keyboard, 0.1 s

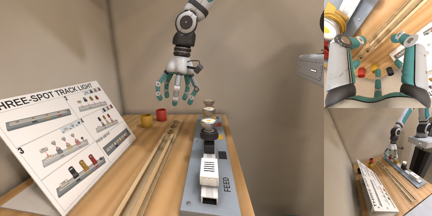R 38 132 648, -21 98 2, -90 -20 40, 95, tips 0 -56 147, 57 -19 147, 33 45 146, -32 45 147, -57 -19 147. Base. Camera 318, -2 25 97, 100 8 0

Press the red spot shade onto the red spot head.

> a4 f2 w22 e1 j1 index -2 1 0
